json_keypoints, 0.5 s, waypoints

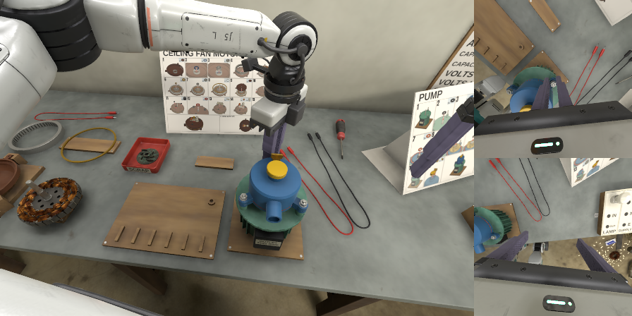R 441 -287 278, 0 0 -100, -11 -99 0, 128. L 503 32 184, 0 0 -100, 91 -41 0, 18. Base. Head 15 48. Camera 146 21 560, 65 17 -74, 26 -97 0
{"right": {"points": [441.3, -287.6, 398.4, 449.7, -213.8, 278.7, 432.8, -360.6, 278.2]}, "left": {"points": [502.8, 32.6, 303.6, 520.4, 24.6, 183.6, 485.8, 40.1, 183.5]}, "base": [0.0, 0.0, 0.000], "head": [0.264, 0.836]}

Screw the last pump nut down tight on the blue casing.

{"right": {"points": [441.0, -288.3, 399.0, 449.4, -214.5, 279.2, 432.4, -361.4, 278.8]}, "left": {"points": [502.4, 32.7, 303.4, 512.0, 28.8, 183.4, 493.4, 36.2, 183.4]}, "head": [0.266, 0.835]}
